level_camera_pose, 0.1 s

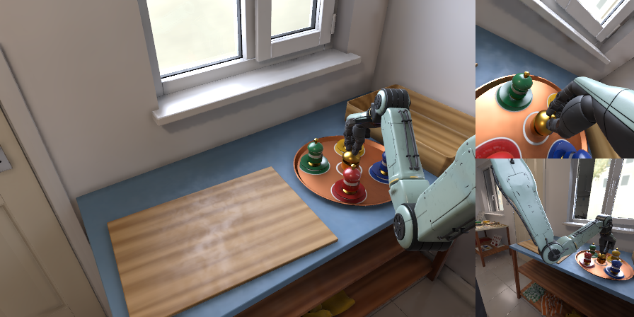R 355 687 949, 0 100 0, -12 0 99, 5, tips 20 42 149, 32 65 150, 8 66 150, -13 50 74. Base. Camera 1543, -3 60 80, 100 4 0
R589672487500600500488500599005t500500500i500500500m500500500r500500500 B500500500

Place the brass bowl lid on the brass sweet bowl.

R589672488500600500488500599000t501504499i499498499m500498499
